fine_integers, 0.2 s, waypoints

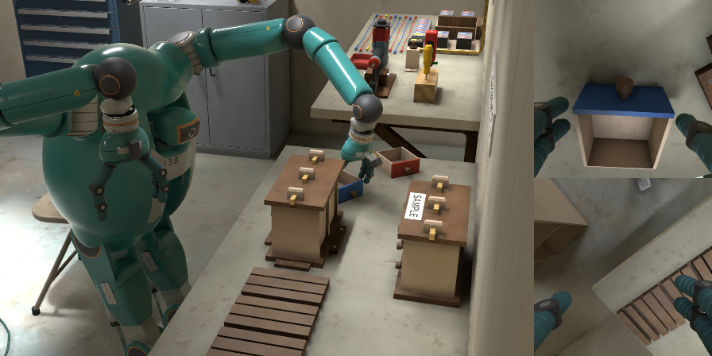R 352 -464 284, 1 0 -100, 42 91 0, 98, tips 0 -58 146, 12 56 147, -12 57 147. L 520 221 47, -24 13 -96, -47 -88 0, 101, tips 0 60 145, 12 -59 147, -12 -59 147. Base. Camera 1092 -1368 885, -41 80 -44, 90 45 -2
35198,-46376,28406,6811,30610,52,9774,0,-5815,14559,1152,5648,14654,-1151,5689,14677,51996,22057,4717,-29516,7341,4153,10140,0,5951,14548,1151,-5887,14687,-1152,-5911,14705,0,0,0

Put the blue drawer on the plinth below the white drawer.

35168,-46351,28449,6811,30603,54,9832,0,-5823,14559,1152,5641,14645,-1151,5701,14667,51998,22056,4117,-29520,7363,4125,7818,0,4671,14547,1151,-4835,14689,-1151,-4859,14707,-3,6,-1
